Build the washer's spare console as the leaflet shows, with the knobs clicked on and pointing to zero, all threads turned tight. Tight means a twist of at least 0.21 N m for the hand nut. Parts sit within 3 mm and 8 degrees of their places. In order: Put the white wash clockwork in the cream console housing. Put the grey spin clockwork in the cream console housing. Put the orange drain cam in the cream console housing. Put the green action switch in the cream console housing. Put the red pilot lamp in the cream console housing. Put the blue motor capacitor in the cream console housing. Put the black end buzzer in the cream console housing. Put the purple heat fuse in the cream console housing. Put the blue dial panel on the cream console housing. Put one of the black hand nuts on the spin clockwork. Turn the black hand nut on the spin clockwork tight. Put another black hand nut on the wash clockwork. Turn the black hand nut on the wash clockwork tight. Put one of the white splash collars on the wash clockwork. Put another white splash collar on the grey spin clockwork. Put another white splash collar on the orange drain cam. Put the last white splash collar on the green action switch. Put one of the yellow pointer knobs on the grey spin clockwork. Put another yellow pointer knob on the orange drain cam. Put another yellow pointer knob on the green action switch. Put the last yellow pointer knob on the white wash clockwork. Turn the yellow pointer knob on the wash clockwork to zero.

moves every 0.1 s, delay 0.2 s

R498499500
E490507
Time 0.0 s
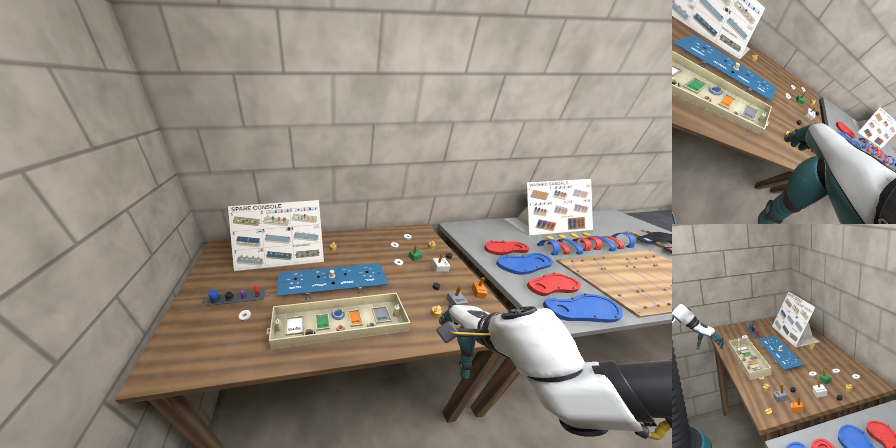C531 R565622322500600500508500600096t515488623i521606624m504606625r487607622l472604602e616526258 E504531

E464525
E432547
E408564
E403568
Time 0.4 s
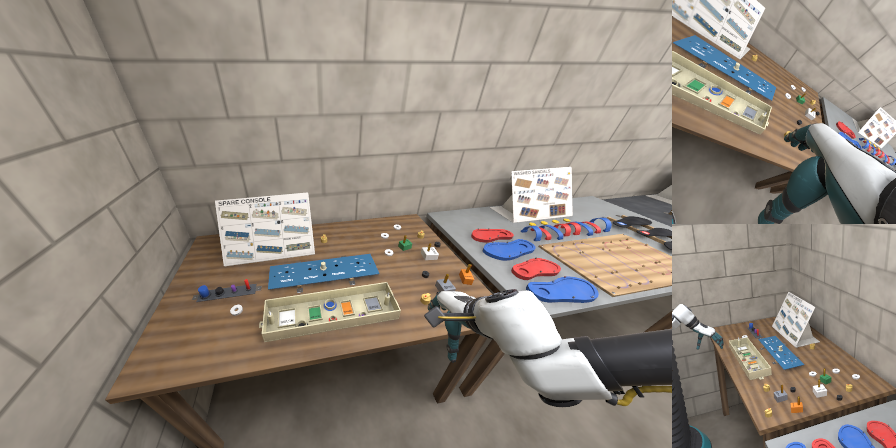C535 R557621328500600500499500600096t515488623i521606624m504606625r487607622l472604602e613524268 E500535

E420557
E450536
hold
hold
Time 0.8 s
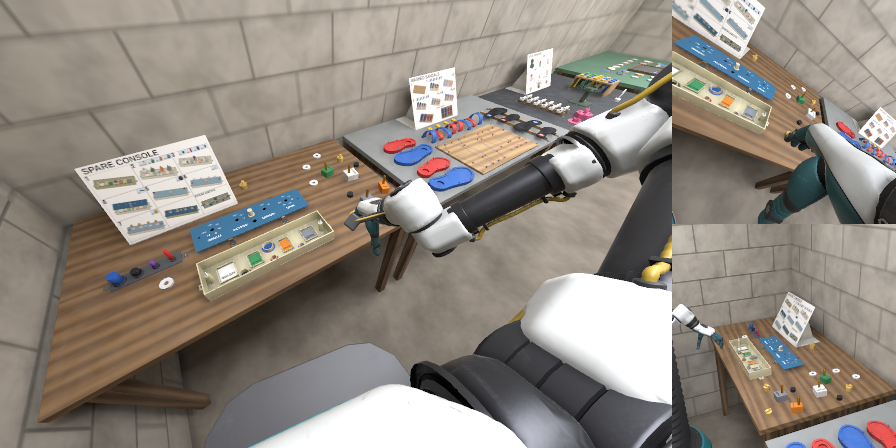C550 R516615344500600500462500593096t515488623i521606624m504606625r487607622l472604602e590519310 E478550

hold
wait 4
Rr500497501
Ri501500500m501500500r500476499l501488505
Ri502500500m502500500r501442481l505457504
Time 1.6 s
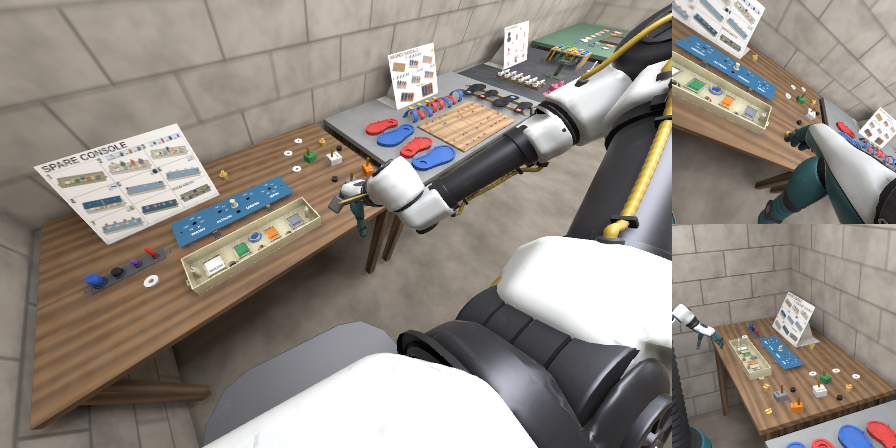C552 R510615346500600500457500590096t515488623i521606624m504606625r487607622l472604602e586519315 E475552

Ri502500500r502441455l507438480
Rr503464451l505451456
Rl503479459
hold
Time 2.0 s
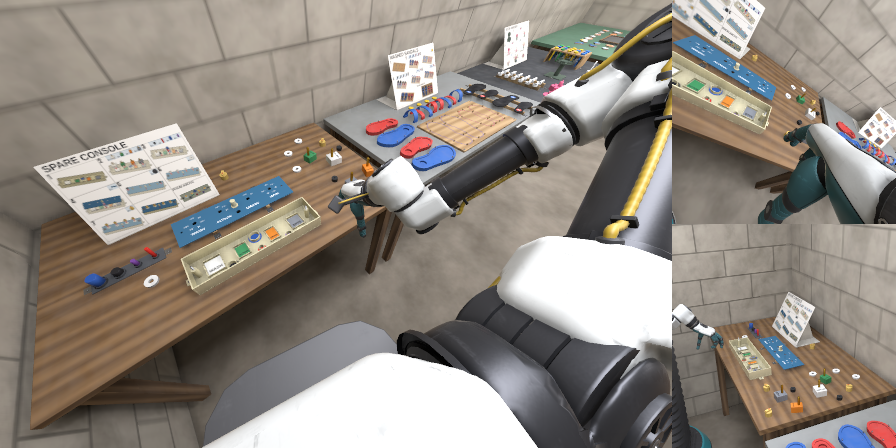C552 R510615345500600500457500590096t515488623i523605624m506606625r488549601l476559604e586519315 E475552

Rl500502493
R499499500r500500498
R500498502501500500500r500500498l500501497
R503496508502501500500r500501496
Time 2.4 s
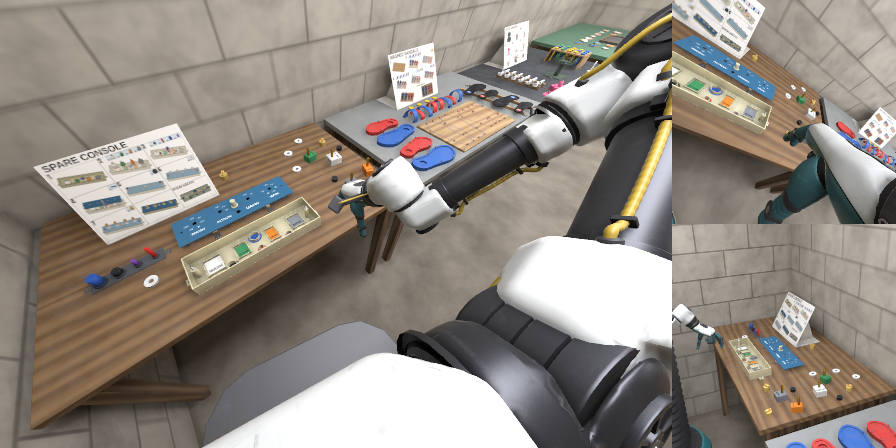C552 R510615345500600500457500590096t515488623i523606624m506606625r490540570l479538563e586519315 E475552

R508495515503502499500
R513493522504503499500r500500498
R517492528505504499500
R523491534506505499500
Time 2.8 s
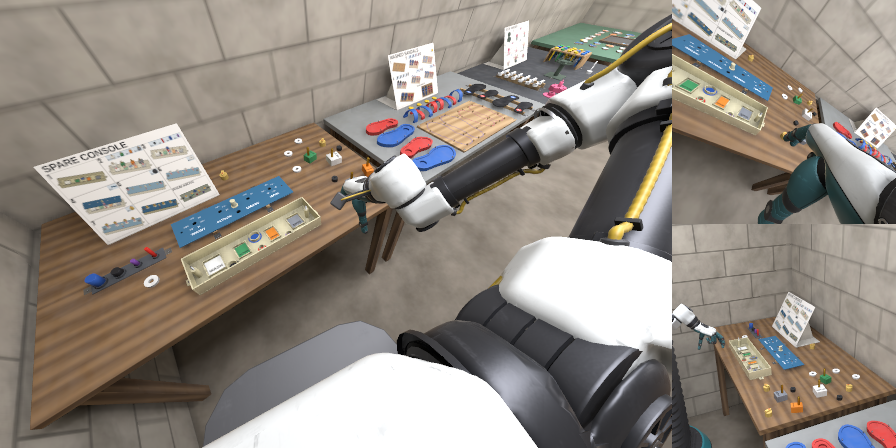C552 R512614349500600502459498591096t515488623i523606624m506606625r490540567l479539560e589520314 E475552

R528491536506506499500
R534492536506507498500
R538494536505507498500
R541498533503507498500
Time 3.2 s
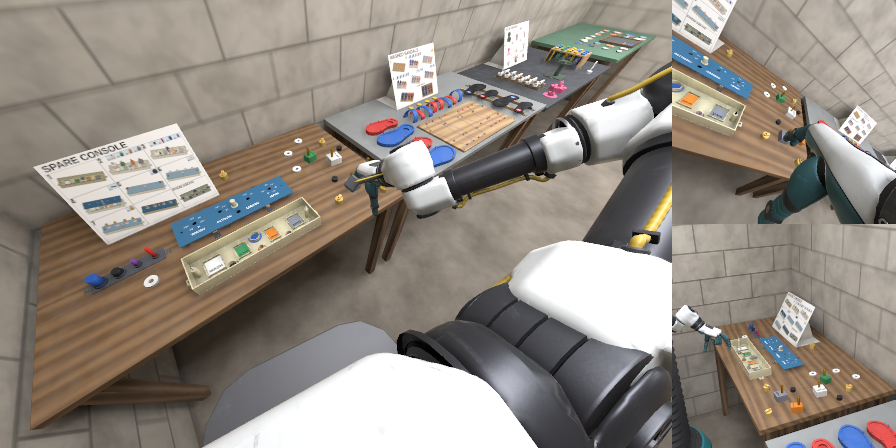C552 R522611363502600510465492593096t515488623i523606624m506606625r490540566l479539560e597528309 E475552

R543502530502507498500
R543507526501507499500
R541512521499506500500
R537517516497505500500
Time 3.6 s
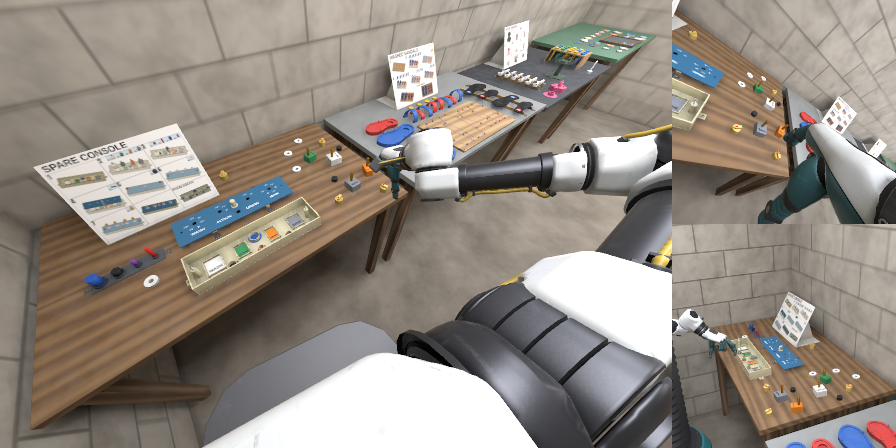C552 R540610378505599514474488596096t515488623i523606624m506606625r490540566l479539560e607543301 E475552

R532521512497504500500
R526523508496503501500e500543488
R520524505495502502500e497545488
R514524502496501502500e493538490
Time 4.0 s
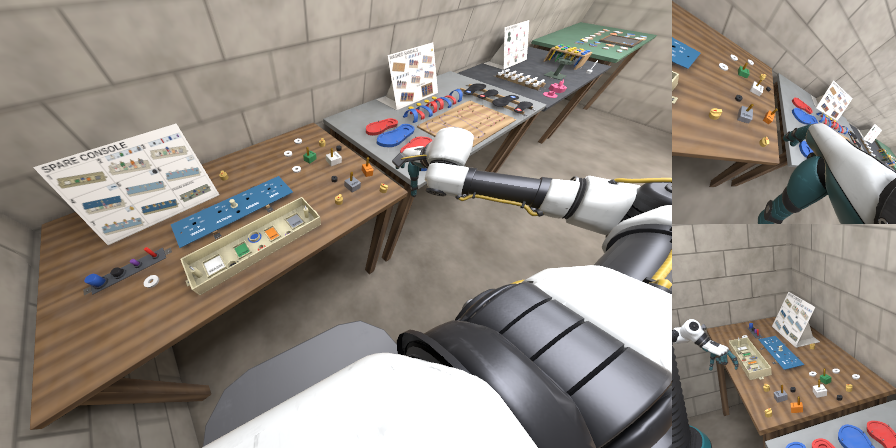C552 R556617385506599510482491598096t515488623i523606624m506606625r490540566l479539560e610561295 E475552

R510521501496500502500
R506518500496499502500
R503515499497499502500
R501510499
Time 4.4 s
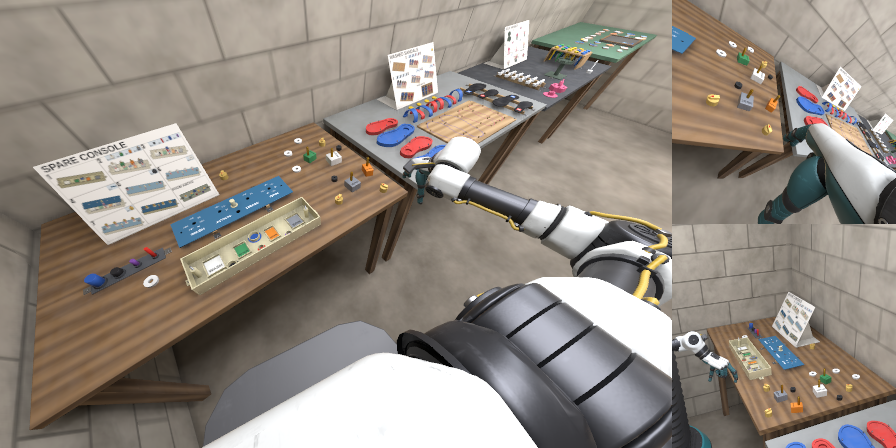C552 R563628386502600503483497599096t515488623i523606624m506606625r490540566l479539560e608577291 E475552

R500504499
R499500499500500500500
hold
hold
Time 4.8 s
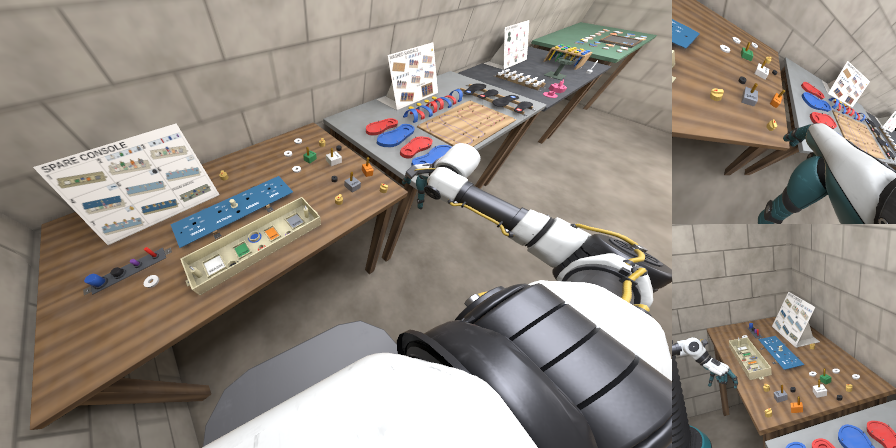C552 R564633386500600500482500598096t515488623i523606624m506606625r490540566l479539560e607583290 E475552

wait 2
R498498500
R498497499
R498497499
hold
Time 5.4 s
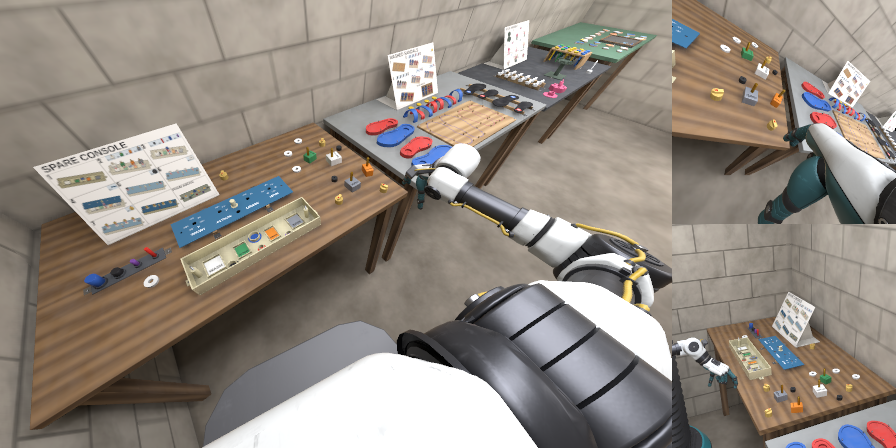C552 R564633386500600500482500598096t515488623i523606624m506606625r490540566l479539560e606583290 E475552

hold
hold
B504497504
B512492513
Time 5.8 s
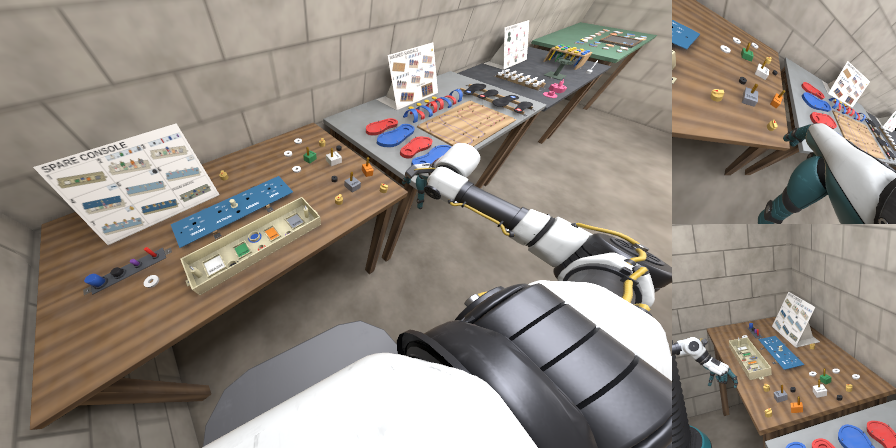C552 R564632386500600500482500598096t515488623i523606624m506606625r490540566l479539560e607582290 E475552

B521485524
B530479534
B538474543
B543471549
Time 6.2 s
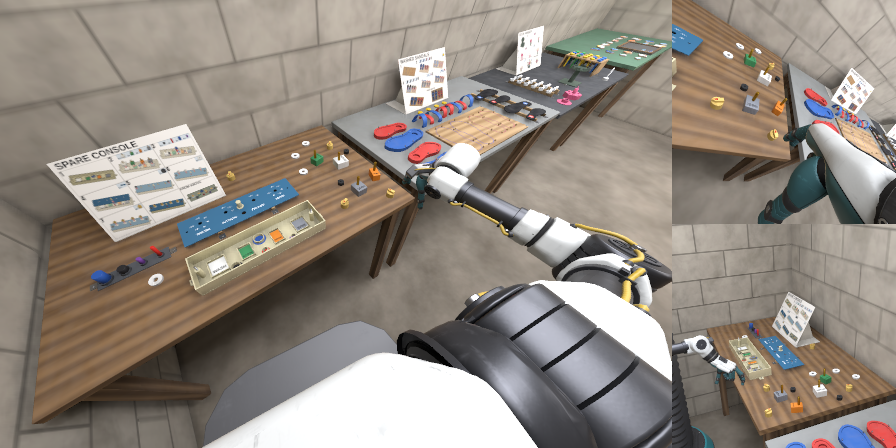C552 R564632387500600501482499598096t515488623i523606624m506606625r490540566l479539560e607583289 E475552

B546469553
B548469554
B547470552
B544471550
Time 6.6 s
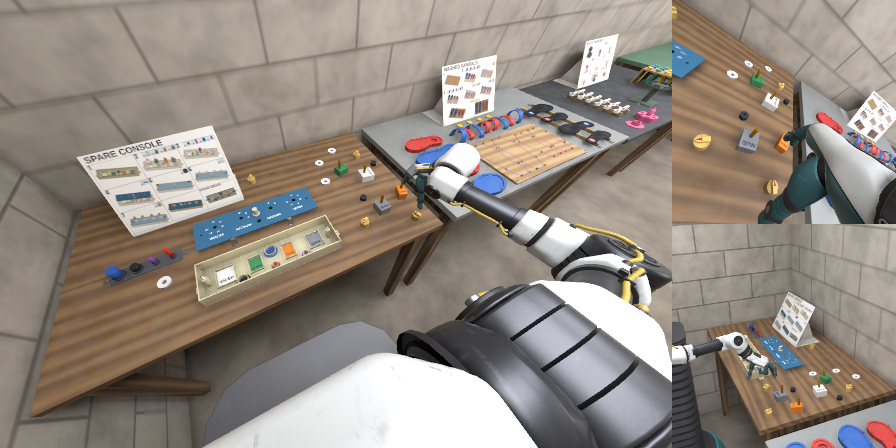C552 R564633386500600500482500598096t515488623i523606624m506606625r490540566l479539560e606583285 E475552

B538474544
B531479536
B523484526
B513491515
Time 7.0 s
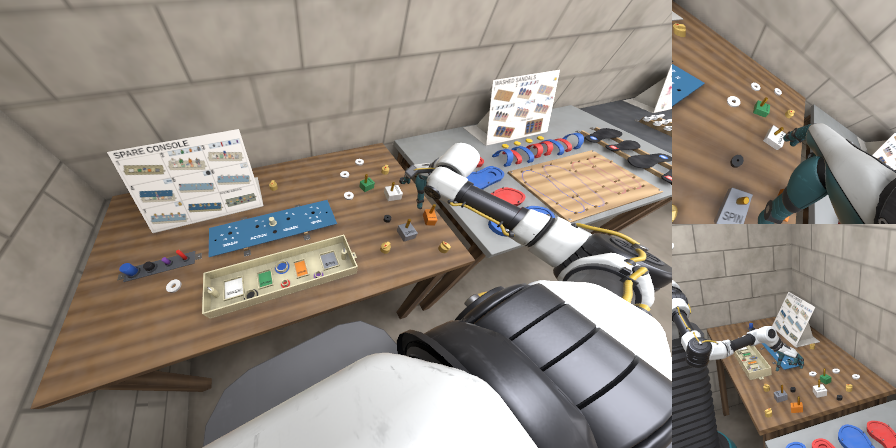C552 R563633385500600500482500598096t515488623i523606624m506606625r490540566l479539560e606582289 E475552

hold
hold
hold
hold
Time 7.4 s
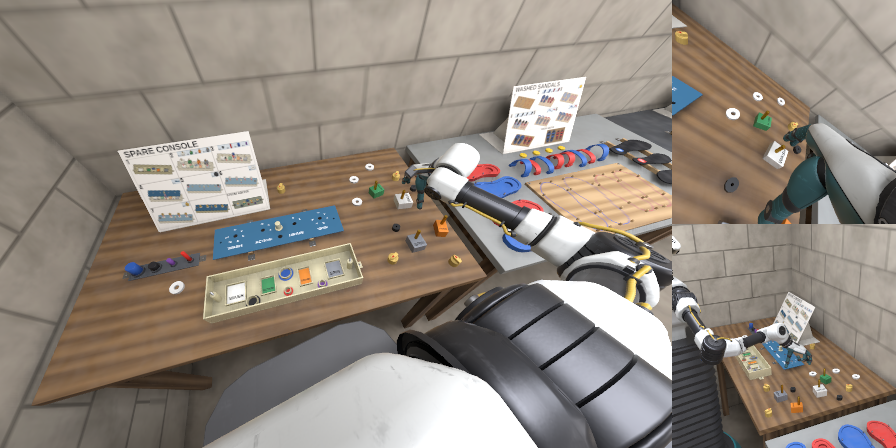C552 R563633385500600500482500598096t515488623i523606624m506606625r490540566l479539560e607581289 E475552

hold
hold
hold
hold
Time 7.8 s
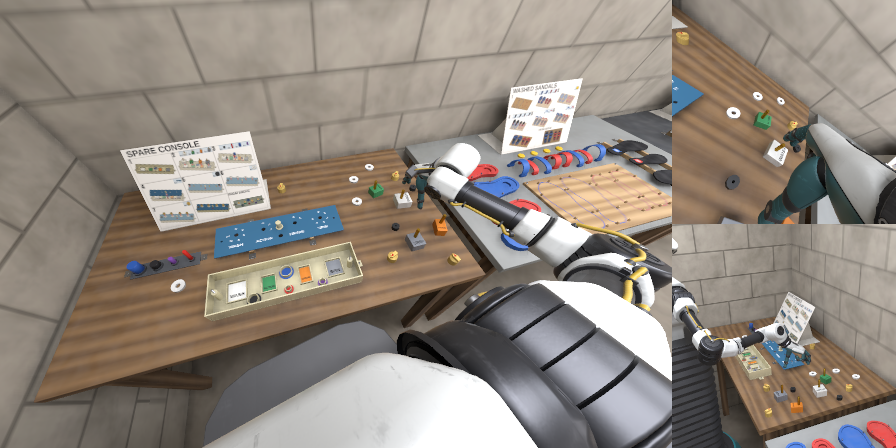C552 R564633386500600500482500598096t515488623i523606624m506606625r490540566l479539560e607582290 E475552

hold
R500502510500501500500t500509501i500488501m500491500
R501507523t500512501i500485501m500488500
R498512535500502500500t500514501i501488500m500488500
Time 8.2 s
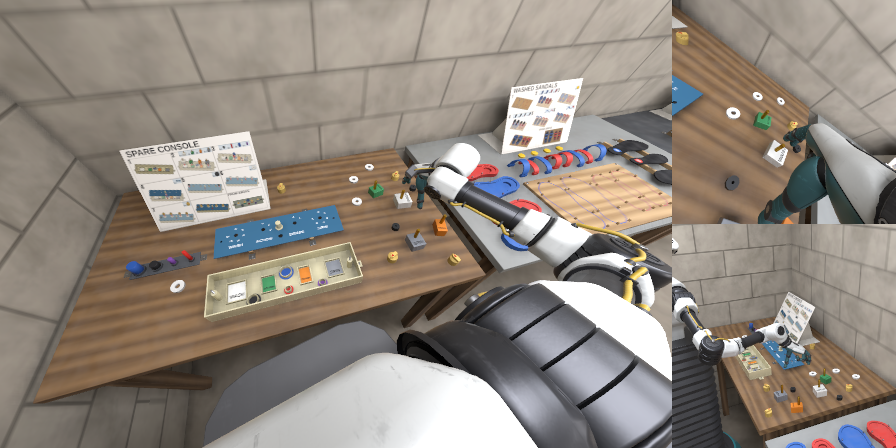C552 R564632386501600500482500598096t515488623i523605624m506606625r490540566l479539560e607582290 E475552

R498515543t500505500m500495500
R497518546500502500500t500504500i500499500m500495500
R497519544500502500500t500505500i500498500m500498500l500500499
R498521531t500502500i499500500m500498500
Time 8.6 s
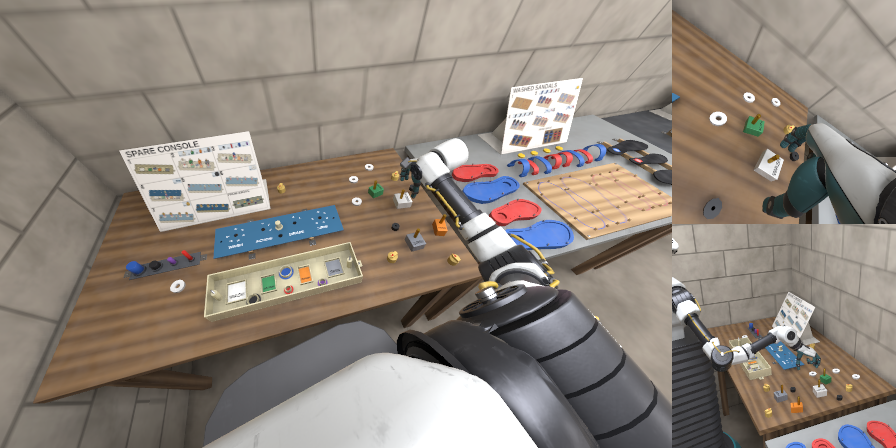C552 R564638402499600500485500599075t515502624i524590625m506593625r490540566l479539560e587603298 E475552

R499523515i500501500m500499500
R500516504i500501500
R501505500
Rl500500501
